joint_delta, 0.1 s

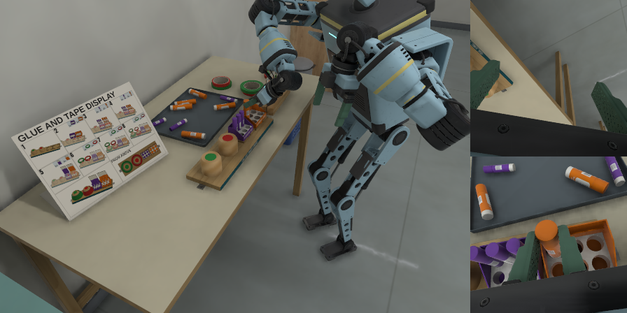R joints 127 -3 -122 101 74 -98 -32, 482 -65 126, 53 -56 -64, -72 -69 1, 23. L joints 102 67 -47 123 97 -115 55, 394 341 307, 20 1 -98, 0 100 1, 110. Torso joints 457. Base. Camera 893 1046 833, -23 -74 -64, -95 32 -3

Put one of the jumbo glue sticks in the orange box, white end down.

R499492487497502512507497 L499500500500500501500500 B500500500
